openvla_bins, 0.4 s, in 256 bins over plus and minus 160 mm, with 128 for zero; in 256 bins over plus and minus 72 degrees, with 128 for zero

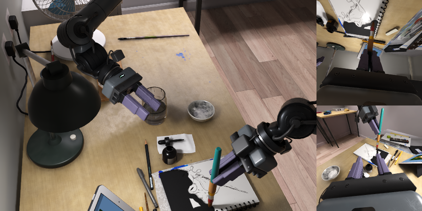R -22 10 889, 74 65 -19, -57 46 -68, 40. L 132 154 765, -66 63 42, 22 69 -69, 12. Base. Camera 799, -1 -70 -71

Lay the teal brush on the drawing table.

128 128 128 128 128 128 110 106 124 132 128 128 128 0 128 128 128
